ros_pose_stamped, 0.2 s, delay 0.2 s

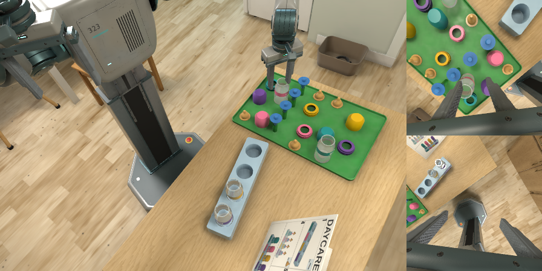R 338 -215 545, 0 0 -100, -50 -87 0, 128. L 446 396 155, 0 0 -100, -37 -93 0, 58. Base. Camera 946 -227 998, -51 26 -82, 63 76 -14
right_pose: {position: {x: 0.3382, y: -0.2153, z: 0.5449}, orientation: {x: -0.966, y: 0.259, z: 0.000, w: 0.002}}
right_gripper: {position: 0.1280}
left_pose: {position: {x: 0.4465, y: 0.3965, z: 0.1554}, orientation: {x: 0.982, y: -0.190, z: 0.001, w: 0.000}}
left_gripper: {position: 0.0579}
base: {forward: 0.0000, left: 0.0000, turn_left: 0.000}

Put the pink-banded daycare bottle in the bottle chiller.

right_pose: {position: {x: 0.3381, y: -0.2151, z: 0.5450}, orientation: {x: -0.966, y: 0.259, z: -0.001, w: 0.002}}
left_pose: {position: {x: 0.4277, y: 0.4390, z: 0.1439}, orientation: {x: 0.982, y: -0.189, z: 0.000, w: -0.002}}
base: {forward: 0.0001, left: -0.0001, turn_left: 0.000}
